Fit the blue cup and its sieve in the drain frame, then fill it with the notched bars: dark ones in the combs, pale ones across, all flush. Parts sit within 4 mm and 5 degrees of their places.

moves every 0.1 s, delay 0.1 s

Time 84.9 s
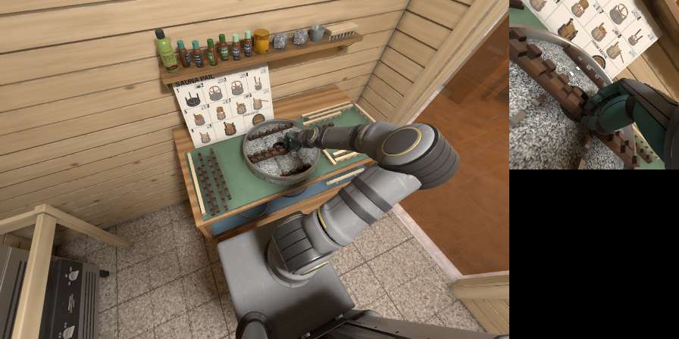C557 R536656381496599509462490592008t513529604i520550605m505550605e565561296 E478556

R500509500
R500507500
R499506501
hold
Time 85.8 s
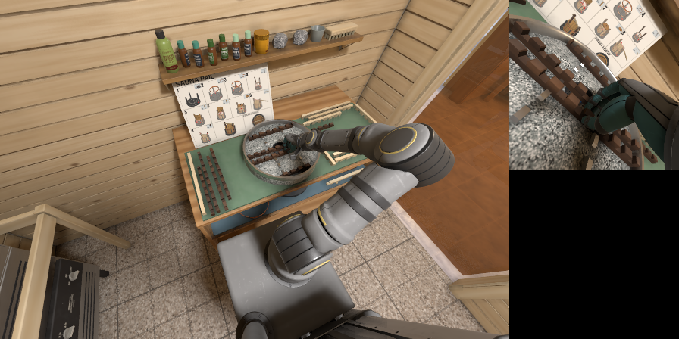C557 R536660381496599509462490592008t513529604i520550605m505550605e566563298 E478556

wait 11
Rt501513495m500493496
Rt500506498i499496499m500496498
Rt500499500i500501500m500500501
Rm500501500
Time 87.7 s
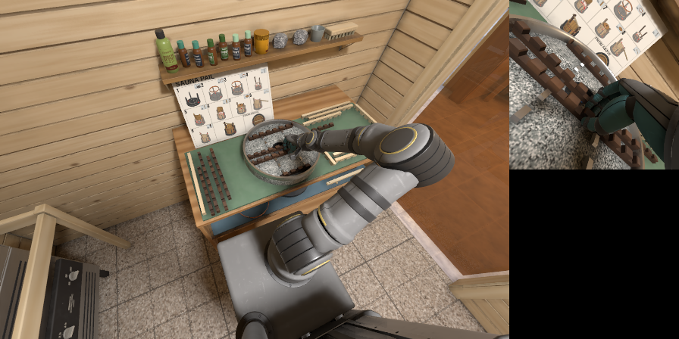C557 R536660381496599509462490592013t512527604i520552605m505552605e566563298 E478556

Ri500501500m500503500
hold
hold
R500499501m499501500
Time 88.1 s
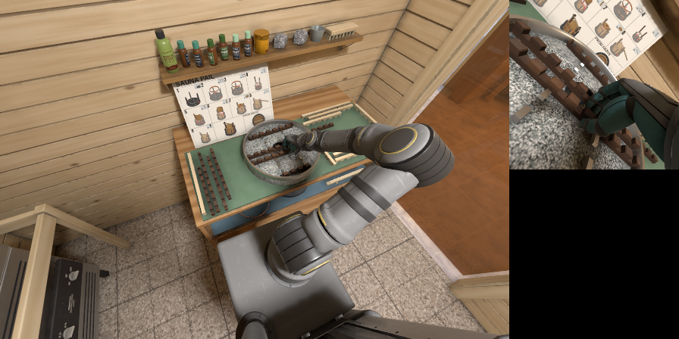C557 R536660381496599509462490592017t512525604i520554605m505554605e566563298 E478556

hold
R500498501
R500497501
R500493500
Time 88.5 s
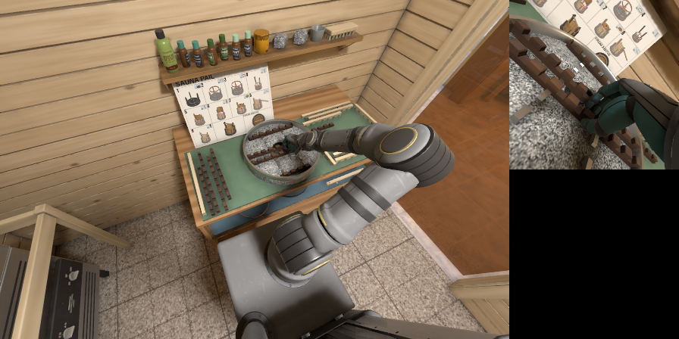C557 R536660381496599509462490592017t512525604i520554605m504555605e566563298 E478556

R499490500m501500500
R490485498501496500500t500499500i500501500
R474481495501489501500m501500500
R457481491502479501500
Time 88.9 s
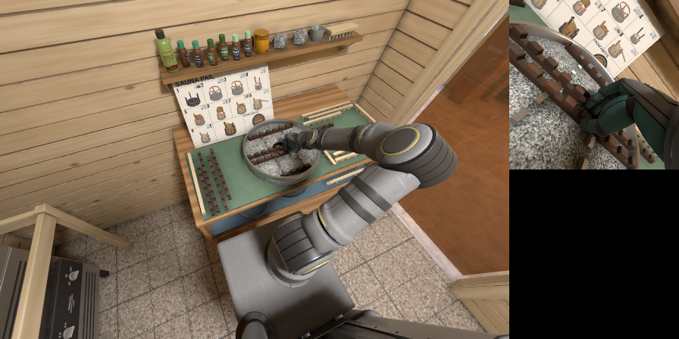C557 R535657381496599510461490592018t512524604i520554605m504555605e565562297 E478556

R442485488503470502500
R436491487504464503500
R434495486504461504500
R437498487503459504500
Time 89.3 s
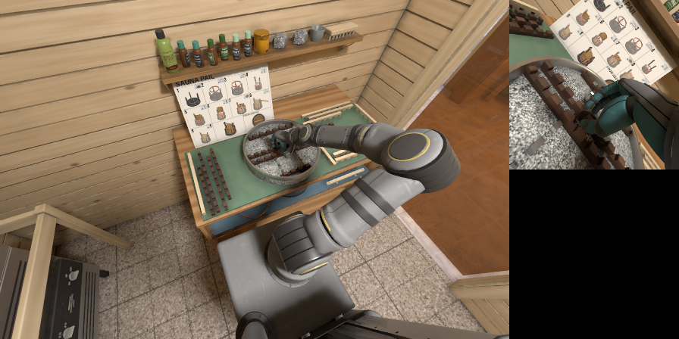C556 R524656381492599510439487578019t512524604i520555605m505555605e573568299 E478556

R439499488503459504500
R441500488502459505500
R441500488502459505500
R441500488501459505500
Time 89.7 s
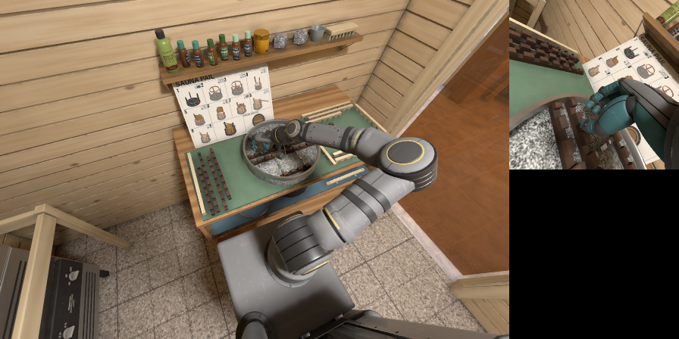C557 R501652374484598508413482545019t512524604i520555605m505555605e574578303 E478556

R440501488501459505500
R438503488500460506500
R436507488500461506500
R438512488499465505500
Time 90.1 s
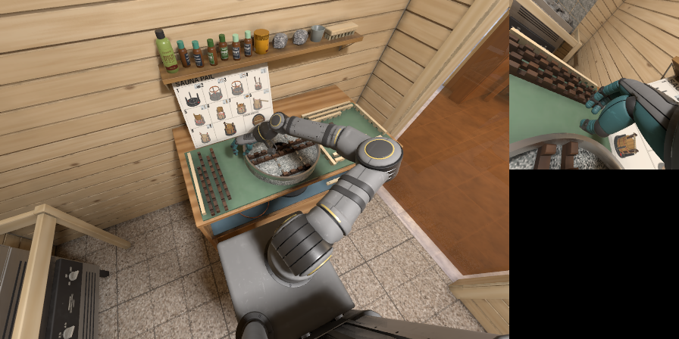C557 R483652370477597501403477504019t512524604i520555605m505555605e570591317 E478556

R444518489499470504500
R456523491499477503500
R470525493500484502500
R483522496500491501500
